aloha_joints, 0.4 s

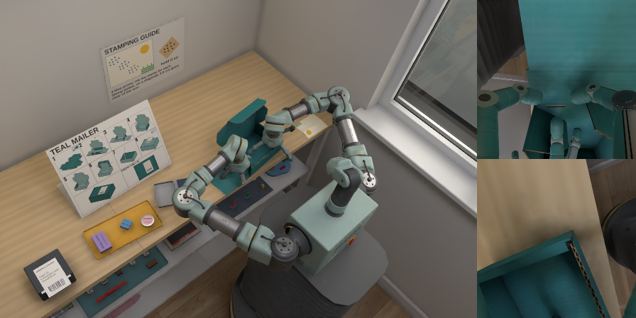R joints 107 34 -105 115 -127 114 90, 467 -199 869, 13 -26 -96, -63 72 -29, 142, tips 0 -109 127, 94 55 129, -96 55 128. L joints 89 24 -79 110 -121 104 90, 445 13 871, 3 -24 -97, 80 59 -12, 40, tips 0 28 133, 24 -14 132, -25 -14 133. Torso joints 225. Base. Camera -223 845 2360, 39 -47 -79, -67 -74 11
[1.556, 0.425, -1.383, 1.921, -2.106, 1.816, 1.571, 0.28, 0.000, 0.028, 0.133, 0.024, -0.014, 0.132, -0.025, -0.014, 0.133, 1.874, 0.598, -1.826, 2.005, -2.223, 1.997, 1.571, 1.00, 0.000, -0.109, 0.127, 0.094, 0.055, 0.129, -0.096, 0.055, 0.128, 0.225, 0.000, 0.000, 0.000]

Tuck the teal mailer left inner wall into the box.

[1.554, 0.541, -1.376, 1.991, -2.082, 1.818, 1.525, 0.28, 0.000, 0.028, 0.132, 0.024, -0.014, 0.133, -0.025, -0.014, 0.133, 1.875, 0.546, -1.885, 1.972, -2.230, 2.037, 1.548, 1.00, 0.000, -0.109, 0.127, 0.095, 0.055, 0.129, -0.083, 0.052, 0.136, 0.225, 0.000, 0.000, 0.000]
